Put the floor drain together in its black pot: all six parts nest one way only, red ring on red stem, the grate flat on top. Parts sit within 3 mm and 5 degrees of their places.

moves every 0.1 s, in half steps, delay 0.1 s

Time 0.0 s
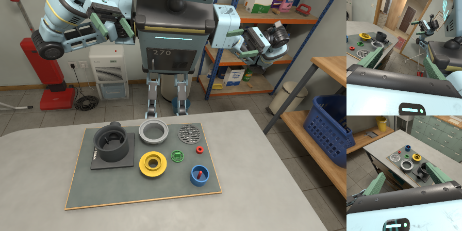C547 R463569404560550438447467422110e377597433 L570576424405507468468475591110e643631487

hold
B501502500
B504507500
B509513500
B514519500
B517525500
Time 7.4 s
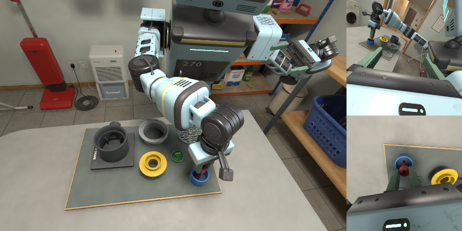C547 R534626313500600501409500459025e487583372 L609576400405507469468475591110e682631464

hold
R502516498
R504532498
R504538498
R502536500
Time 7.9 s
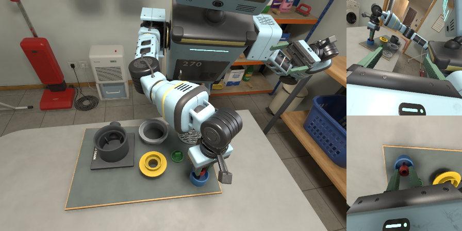C547 R535631313499600501409500459025e487584372 L609576400405507469468475591110e682631464

R500534500
R498532500
R500520500
hold
hold
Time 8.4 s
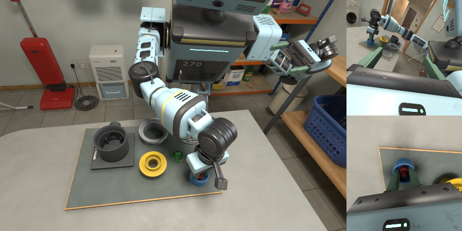C547 R535638313500600501409500459025e487589372 L608576400405507469468475591110e682631464

R500500500
R500500500500500500510
R500500500500500500504
hold
hold
hold
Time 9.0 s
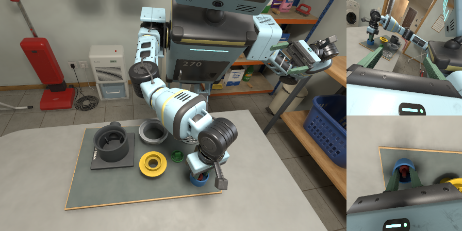C547 R535638313500600501409500459028e487589372 L608576400405507469468475591110e682631464

hold
R500500500500500500490
R500500500500500500490
R500500500500500500482
hold
hold
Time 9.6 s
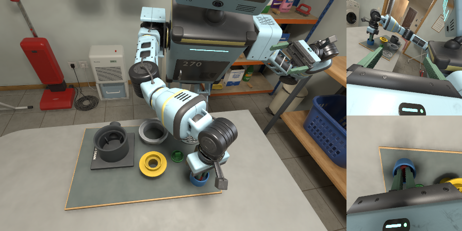C547 R535638313500600501409500459009e487589372 L608576400405507469468475591110e682631464

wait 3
R498472500
R492444503
R475422509
R456420516500502500500
R432428520500506500500
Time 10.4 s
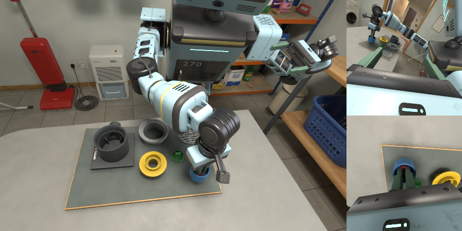C547 R531625314499600500409500459009e481582372 L609576400405507469468475591110e682631464

R416444524500508500500e411472513
R407462528500508500500e402474520
R403474530502508500500e401482528
R401484530502508500500e405480532
R399492532502508500500e408488537
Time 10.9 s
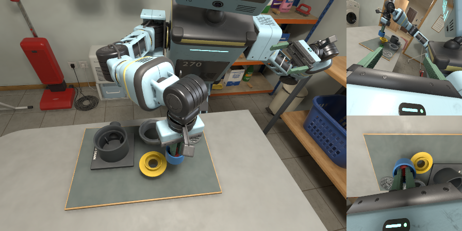C547 R508614321500600500406500466009e455575378 L609576400405507469468475591110e682631464

R401494530500508500500e414498541
R401498530500508500500e419504544
R399500531500508500500
R399500531502506500500
R401500530502506500500
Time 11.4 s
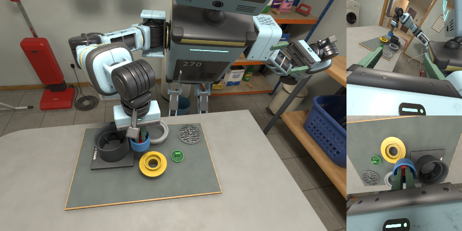C547 R480613330500600500404500473009e433576391 L609576400405507469468475591110e682631464

R407500530500506500500
R424500523500506502500
R448500516
R475500507
hold
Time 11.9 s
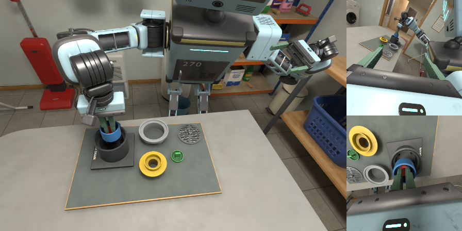C547 R460613336500600501403500477009e423578400 L608576400405507469468475591110e682631464

R500500500
hold
R500504500
R502522498
R501544496
R501564496
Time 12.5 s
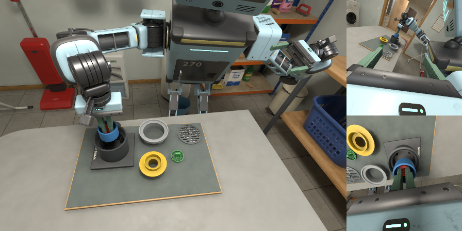C547 R460616336499600501403499477009e423580400 L609576400405507469468475591110e682631464

R500572498
R500564500
R500548500e493512509
R500532500
R500522500
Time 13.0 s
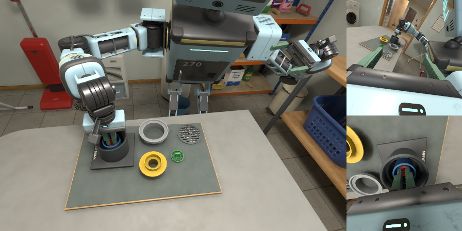C547 R460632336499600501403500477009e422585401 L608576400405507469468475591110e682631464

R500514500
hold
hold
R500500500500500500511
hold
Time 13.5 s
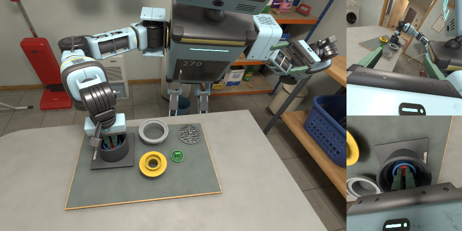C547 R460634336499600501403500477010e422586401 L608576400405507469468475591110e682631464

hold
hold
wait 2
R500472500
R502442500498502498500
R511424495490504497500
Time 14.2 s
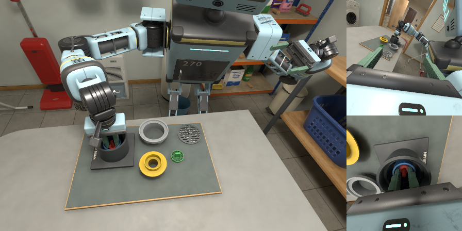C547 R460630336500600501403500477020e422584401 L608576400405507469468475591110e682631464

R523426487480506498540
R549448476473508497540
R576474464469508496540
R592492459467508494540e525496473
R596502458467510494540e527498473
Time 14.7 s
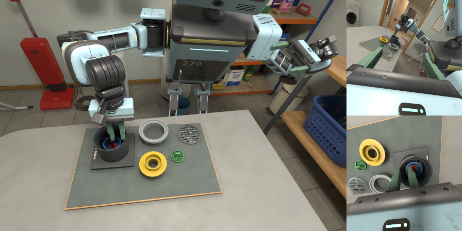C547 R473617330502598478401498484026e425580398 L608576400405507469468475591110e682631464

R596510458467510494540
R590518461467508494500
R565528470473506495500
R536530481484504498500
R515520492492502499500
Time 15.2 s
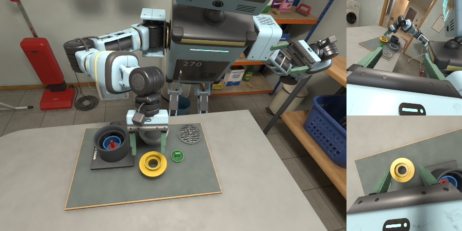C547 R495621320504588453400500492074e432584391 L609576400405507469468475591110e682631464

R504508500
hold
R500500500
R500504500
R502526498
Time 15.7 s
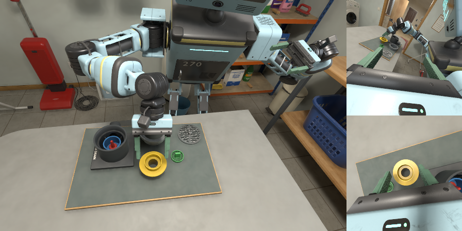C547 R496623319504587451400500492074e432584391 L608576400405507469468475591110e682631464

R502546498
R502548498
R500534500
R500516500
R500504500
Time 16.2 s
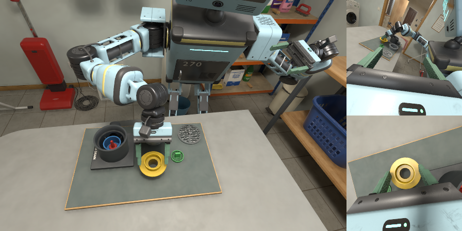C547 R496633319504587451400500492074e432589391 L608576400405507469468475591110e682631464

hold
R500500500500500500460
R500500500500500500460
R500500500500500500460
R500500500500500500460
R498500500500500500490
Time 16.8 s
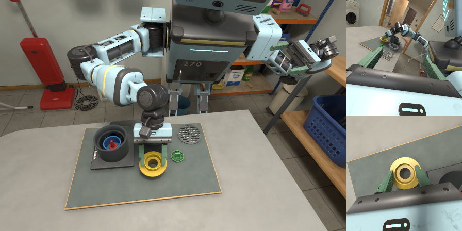C547 R497633319504587451400500492054e432589391 L608576400405507469468475591110e682631464

R498500500500500500490
R500500500500500500490
hold
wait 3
R500474502e500482500
R498444502500502500500e500466500
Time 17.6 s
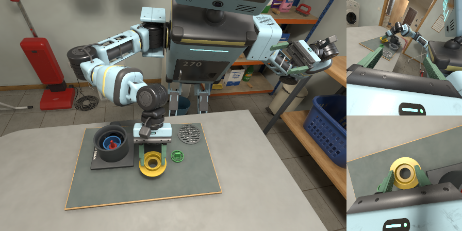C547 R496632319504587451400500492054e432587391 L608576400405507469468475591110e682631464

R489418505500504500500
R479408511500506500500
R458414519500508500500
R437434526500510500500
R419462532500510500500
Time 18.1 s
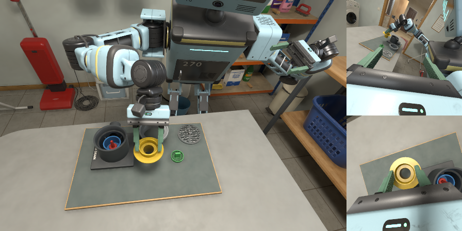C547 R491613321501587450400500496054e430580393 L609576400405507469468475591110e682631464

R416486537500508500500
R429496531500506500500
R450500522
R475500511
hold
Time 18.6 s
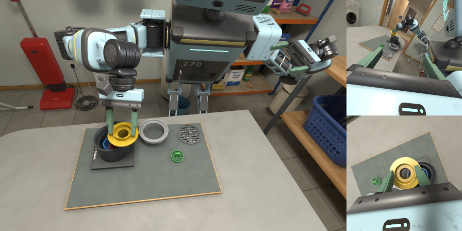C547 R473608330498587450400500503054e418580406 L608576400405507469468475591110e682631464

hold
R469504510
R442512521
R444536523
R462562517
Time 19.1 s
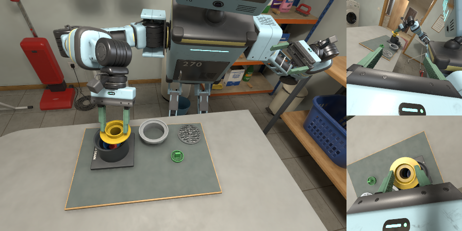C547 R464609333498587450400500503054e412582415 L608576400405507469468475591110e682631464

R483566506e485514526
R494556501500502500500
R500540500
R500530500
R500518496
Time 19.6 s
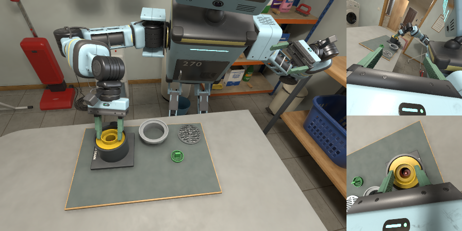C547 R461623335498587450400500504054e410585418 L609576401405507469468475591110e682631464

hold
hold
R500500498512500499500
R500490500520500498500
R502488500514500498500
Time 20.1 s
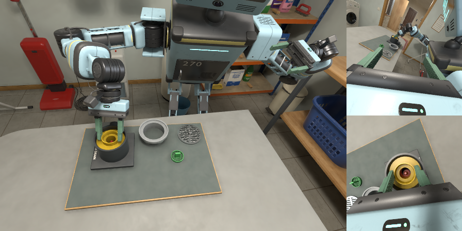C547 R460624335498588453400500504054e411585417 L609576401405507469468475591110e682631464

hold
R500496500
hold
R500500500
R500506500
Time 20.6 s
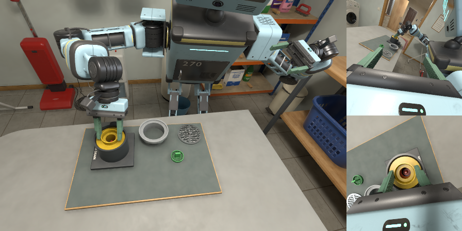C547 R461622334499591458400501504054e412584415 L608576400405507469468475591110e682631464

R498512500
R498514500
R500514500
hold
hold
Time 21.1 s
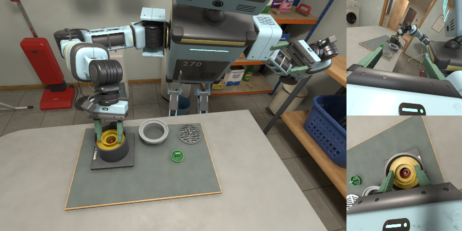C547 R460625335499591458400501504054e412585416 L608576400405507469468475591110e682631464

R500500500
hold
R500500500500500500510
hold
hold
hold
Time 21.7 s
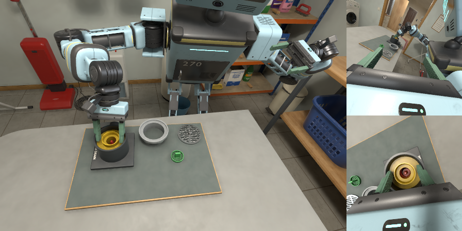C547 R460625334499591458400501504064e412585416 L608576400405507469468475591110e682631464

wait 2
R502476502
R508452501498498500474
R536452500
R566466496498496500500e523482461
R592484495498494500500e538484445
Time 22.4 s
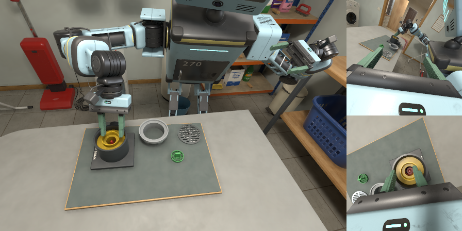C547 R468616334500590457400501502038e415582411 L608576400405507469468475591110e682631464

R604496495496492500500e545488440
R610504495496492500500
R610508495496492500500
R612514494496492500500
R610520495496492499500
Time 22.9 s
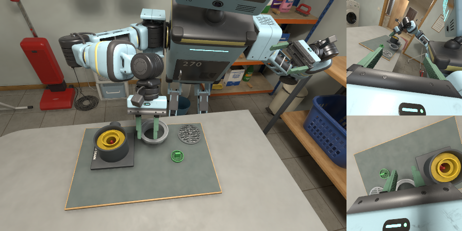C547 R497617333502589454400500495038e429581394 L608576400405507469468475591110e682631464

R604534495496492499500e566504448
R590544495496492500500
R560548497
R530546498498496500500
R510528499
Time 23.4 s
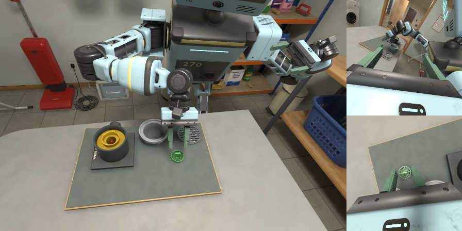C547 R517628332505588452401499489038e442585384 L609576400405507469468475591110e682631464

R500510500
hold
hold
R502526500500496500500
R502548500500494500500
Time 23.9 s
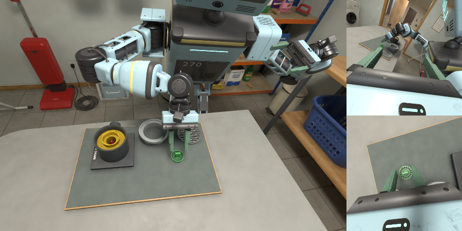C547 R517630332505587452401500488038e442586384 L609576400405507469468475591110e682631464

R500548500500496500500
R500532500
R500518500
hold
hold
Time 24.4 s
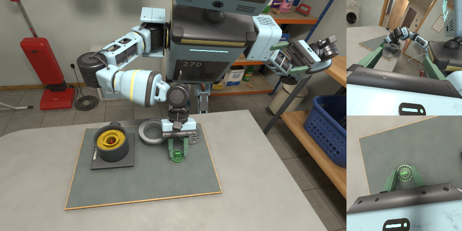C547 R517640332507587452401500486038e442591384 L608576400405507469468475591110e682631464

R500498500500500500462
hold
hold
hold
hold
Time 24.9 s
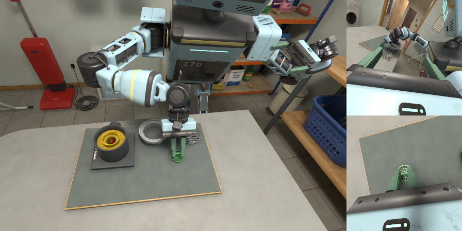C547 R517639332507587452401500486019e442591384 L608576400405507469468475591110e682631464

hold
R500474500
R496444500
R482422502e483456510
R464414504
R440422503
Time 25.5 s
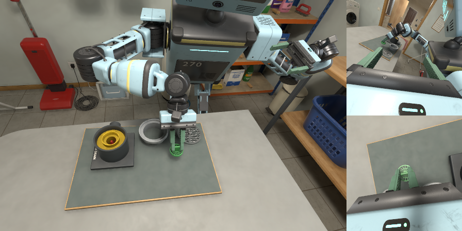C547 R514624332506587452401499486019e438583386 L609576400405507469468475591110e682631464

R420442504
R408462505
R402478506
R398488504500498500500
R396496507e440504570
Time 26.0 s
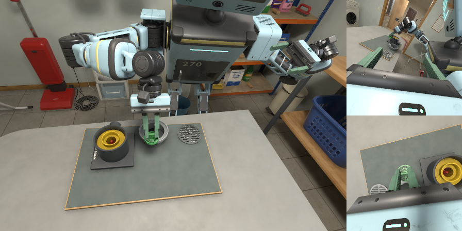C547 R489614333507587452401500485019e422581401 L609576400405507469468475591110e682631464

R398500506e448500569
R404500506
R424500503
R448502502
R472500501
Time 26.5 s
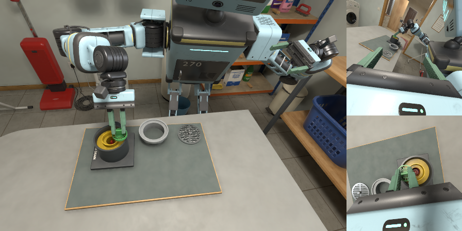C547 R467614335507587452401500485019e411583416 L608576400405507469468475591110e682631464

hold
hold
hold
R484506498
R469514496
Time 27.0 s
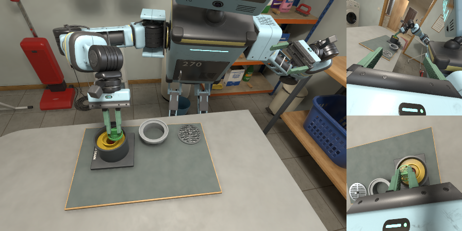C547 R464615335507587452401499485019e411583418 L609576400405507469468475591110e682631464

R473524497
R490532499
R500530500
R502522500
R500512500
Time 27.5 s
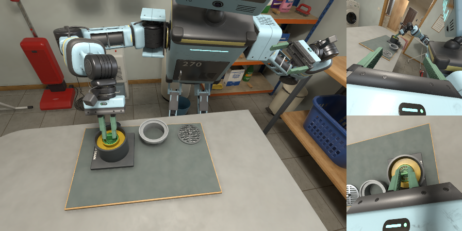C547 R461622334507587452401500485019e409585420 L609576400405507469468475591110e682631464

hold
hold
R498502500500500500510
R498502500500500500509
hold
hold
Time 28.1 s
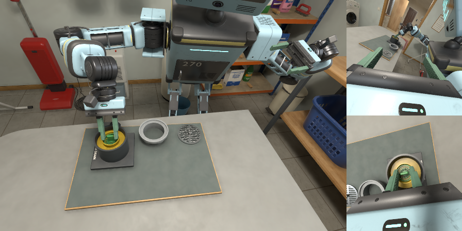C547 R461622335507587452401500485028e409585420 L608576400405507469468475591110e682631464

hold
hold
R502476502
R508456503500500500507
R528456513502502500500
R549468524
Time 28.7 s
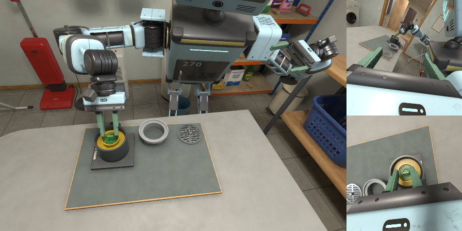C547 R463615336507588452401500485035e410584419 L608576400405507469468475591110e682631464

R573482533502502500500e516484470
R585496538502504500500e523484461
R590504541e525488459
R592510543502502500500
R590514541502504500500
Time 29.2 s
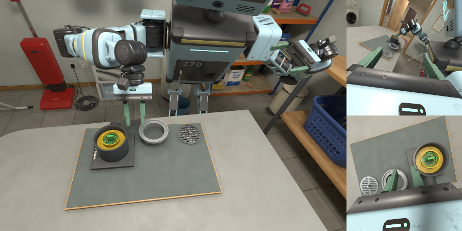C547 R486614346506588453401500488035e416580408 L608576400405507469468475591110e682631464

R587522540502504500500
R581534538502502500500
R571546534502502500500
R547548520502502500500e534512466
R521542509502502500500e518510484
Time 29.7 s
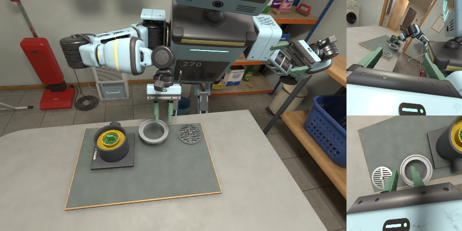C547 R505624355504589454400500491035e428582395 L609576400405507469468475591110e682631464

R506524503
hold
hold
R500500500
R500504500
R500522498
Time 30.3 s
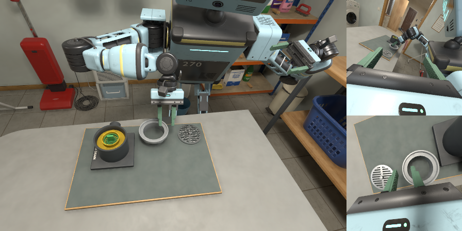C547 R506627356504589455400500491035e428583394 L609576400405507469468475591110e682631464

R500540498
R500544500
R500536500
R500528500
R500522500
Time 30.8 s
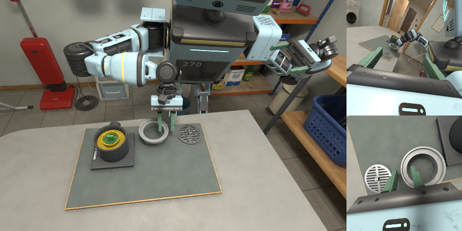C547 R506636355504589455400500491035e428589394 L608576400405507469468475591110e682631464

R500512500
hold
hold
R500500500500500502465
hold
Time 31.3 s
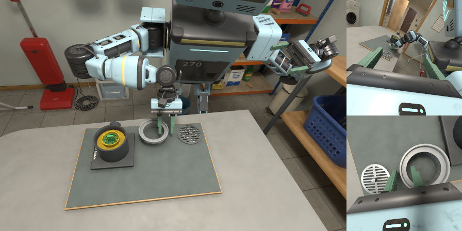C547 R506638355504589455400500491028e428590394 L608576400405507469468475591110e682631464

R502500500500500500500
hold
R500500500
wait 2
R500470500
R500436500500502500500e502462498
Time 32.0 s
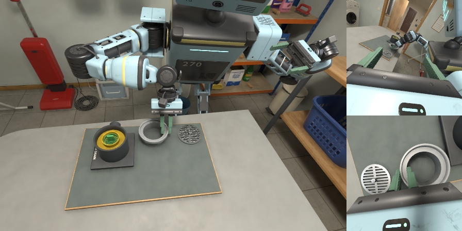C547 R506638355504589455400500491016e428589394 L608576400405507469468475591110e682631464

R494406497500504500500e498448502
R485396492500508500500e500448504
R463408478500508500500e486456516
R442432467500508500500
R422458453500510500500
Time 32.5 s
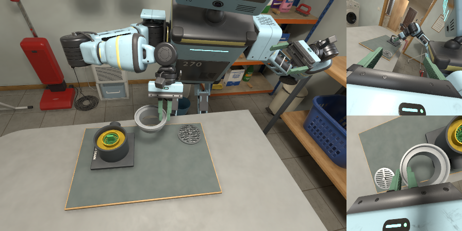C547 R501614352501589455400500497016e425577398 L609576400405507469468475591110e682631464

R413486446500510500500
R424500453
R446500466498504500500
R472500483
hold
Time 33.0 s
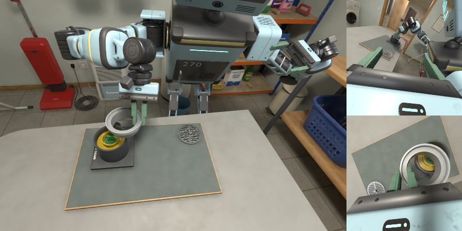C547 R482611341499589454400500503016e419579405 L608576400405507469468475591110e682631464

R500500498
R500500500
R496500499
R478500487
R459504475
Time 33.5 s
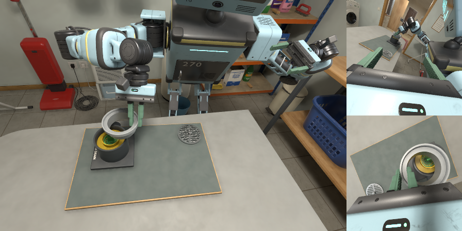C547 R480611339499589454400500503016e418580406 L609576400405507469468475591110e682631464

R455516475
R463528480
R480534488
R494534497
R500528500e497504504
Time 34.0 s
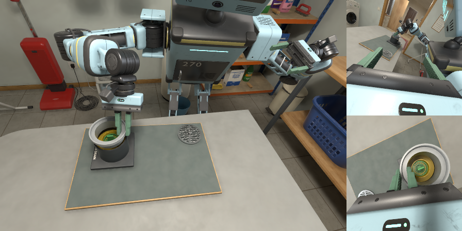C547 R472618335499589454400500503016e416583409 L608576400405507469468475591110e682631464

R500520500e497500504
R500510500
hold
hold
hold
R500502500500500500511
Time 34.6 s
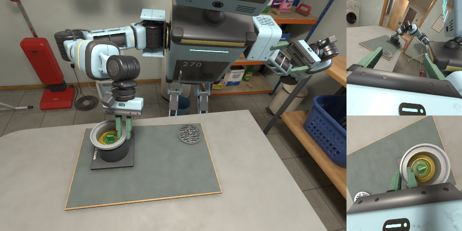C547 R472621335499589454400500503016e415583410 L608576400405507469468475591110e682631463

hold
hold
hold
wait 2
R500472500
R506448503500500500504
